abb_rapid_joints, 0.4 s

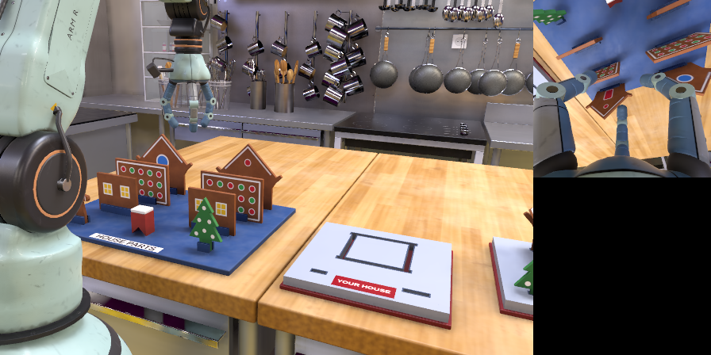R joints -9 12 93 -2 68 -30, 463 72 229, 0 -1 -100, 77 64 -1, 66, tips 0 -48 147, 32 19 147, -32 19 147. Torso joints 287. Base. Camera -362 -467 385, 88 37 -28, 40 -92 3
MoveAbsJ [-9.4,11.9,93.1,-1.9,68.2,-29.9], vmax, fine, tool0;
g_MoveTo 65.8;
Set_thumb [0.0,-47.9,146.7];
Set_index [32.4,18.7,146.9];
Set_middle [-32.4,18.7,146.9];
Set_torso [286.6];
Set_base [0.0,0.0,0.0];

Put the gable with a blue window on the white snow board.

MoveAbsJ [-15.9,22.1,78.4,-2.2,73.1,-5.3], vmax, fine, tool0;
g_MoveTo 38.8;
Set_thumb [0.0,-29.2,146.8];
Set_index [21.4,12.7,146.9];
Set_middle [-21.4,12.7,146.9];
Set_base [-0.2,0.1,0.0];
